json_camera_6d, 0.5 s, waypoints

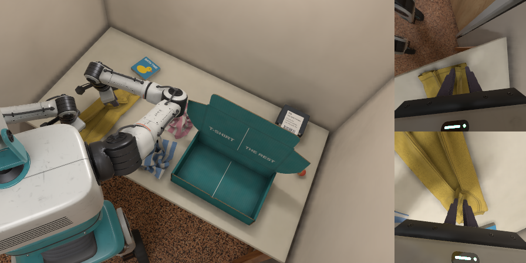R -355 -130 1330, 1 30 95, -32 -91 29, 16. L -517 -8 1252, -32 29 90, -74 -67 -5, 32. Base. Camera 1179, 11 -47 -88
{"right": {"position": [-0.355, -0.130, 1.330], "rotation": [-0.949, 0.305, -0.082, -0.316, -0.905, 0.285], "gripper": 0.016}, "left": {"position": [-0.517, -0.008, 1.252], "rotation": [-0.594, 0.680, -0.430, -0.737, -0.674, -0.049], "gripper": 0.032}, "base": [0.000, 0.000, 0.000]}

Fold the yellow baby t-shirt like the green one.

{"right": {"position": [-0.358, -0.136, 1.336], "rotation": [-0.949, 0.306, -0.077, -0.313, -0.885, 0.345], "gripper": 0.036}, "left": {"position": [-0.523, -0.014, 1.252], "rotation": [-0.593, 0.679, -0.432, -0.773, -0.631, 0.069], "gripper": 0.032}, "base": [0.000, 0.000, 0.000]}
